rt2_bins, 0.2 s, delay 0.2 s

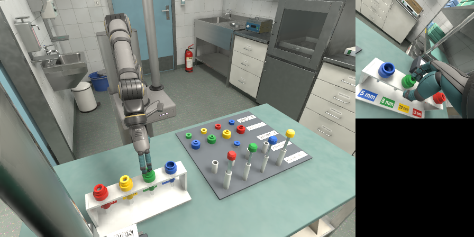R 569 -78 160, 2 5 -100, 96 -27 0, 40, tips 13 14 105, 18 65 106, 3 69 106. Base. Camera 972 -144 595, -75 32 -58, 41 91 -3

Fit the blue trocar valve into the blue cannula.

0 128 145 139 128 128 139 97 128 128 128 128 128 128 128 123 128 128 128 128
